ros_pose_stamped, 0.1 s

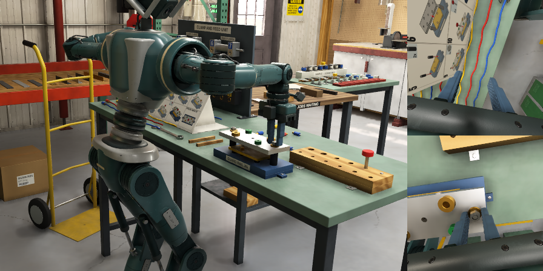R 230 -446 106, 1 -2 -100, 8 -100 2, 24. L 227 392 180, 0 0 -100, -100 0 0, 50. Base. Camera -748 -1394 506, 57 77 -28, 81 -59 3
right_pose: {position: {x: 0.2300, y: -0.4456, z: 0.1062}, orientation: {x: 0.999, y: 0.041, z: 0.002, w: 0.008}}
right_gripper: {position: 0.0240}
left_pose: {position: {x: 0.2272, y: 0.3921, z: 0.1805}, orientation: {x: 0.706, y: -0.709, z: -0.002, w: 0.002}}
left_gripper: {position: 0.0497}
base: {forward: 0.0000, left: 0.0000, turn_left: 0.000}

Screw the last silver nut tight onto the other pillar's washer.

right_pose: {position: {x: 0.2300, y: -0.4455, z: 0.1063}, orientation: {x: 0.959, y: 0.282, z: 0.000, w: 0.009}}
left_pose: {position: {x: 0.2274, y: 0.3920, z: 0.1806}, orientation: {x: 0.706, y: -0.709, z: -0.002, w: 0.001}}
